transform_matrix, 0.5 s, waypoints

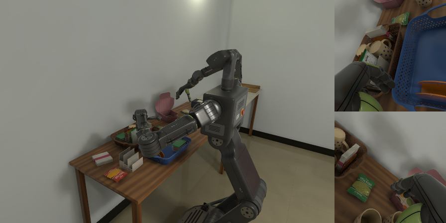R 433 -269 315, 0 0 -100, 100 0 0, 96, tips 15 -12 123, 21 106 124, 4 106 125, -13 107 122, -28 104 102. L 445 200 179, 0 1 -100, -60 80 1, 52, tips 15 -14 124, 24 -80 125, 7 -81 125, -10 -41 66, -22 -39 59. Base. Camera -334 1153 830, 51 -78 -36, -84 -55 2
right matrix: 0.000 1.000 -0.002 0.433 1.000 0.000 0.001 -0.269 0.001 -0.002 -1.000 0.315; gripper: 0.096; thumb: 0.015 -0.012 0.123; index: 0.021 0.106 0.124; middle: 0.004 0.106 0.125; ring: -0.013 0.107 0.122; little: -0.028 0.104 0.102
left matrix: -0.799 -0.602 -0.003 0.445 -0.602 0.799 0.005 0.200 -0.001 0.006 -1.000 0.179; gripper: 0.052; thumb: 0.015 -0.014 0.124; index: 0.024 -0.080 0.125; middle: 0.007 -0.081 0.125; ring: -0.010 -0.041 0.066; little: -0.022 -0.039 0.059
base: 0.000 0.000 0.000

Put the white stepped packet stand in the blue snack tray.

right matrix: 0.000 1.000 -0.002 0.433 1.000 0.000 0.001 -0.268 0.001 -0.002 -1.000 0.315
left matrix: -0.302 -0.953 0.001 0.489 -0.953 0.302 0.002 0.259 -0.003 0.000 -1.000 0.186; gripper: 0.053; thumb: 0.015 -0.013 0.124; index: 0.024 -0.081 0.125
base: 0.000 0.001 0.001
